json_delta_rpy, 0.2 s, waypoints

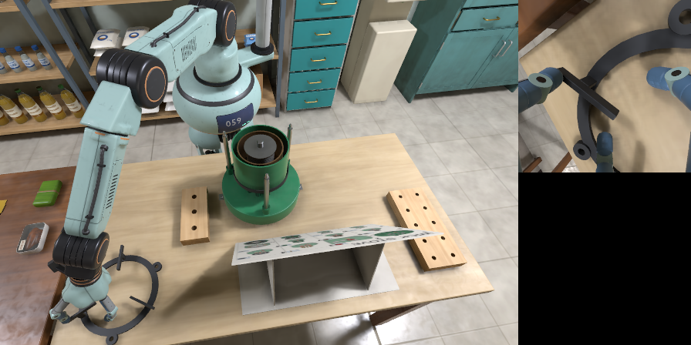R 437 -602 30, 5 -40 -92, -12 91 -40, 86, tips 0 -51 146, 44 25 146, -44 25 146. Base. Camera 778 -304 766, -52 30 -80, 51 86 -1

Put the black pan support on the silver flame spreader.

{"arm": {"position": {"x": 0.1, "y": -0.1, "z": 0.3}, "rotation": {"roll": 0.1, "pitch": 0.2, "yaw": -0.4}, "grip": 0.58, "thumb": {"thumb_x": 0.0, "thumb_y": 0.0, "thumb_z": -0.3}, "index": {"index_x": -4.4, "index_y": -2.5, "index_z": 0.0}, "middle": {"middle_x": 3.8, "middle_y": -2.4, "middle_z": 0.0}}, "base": {"forward": -0.2, "left": -0.1, "turn_left": 0.0}}
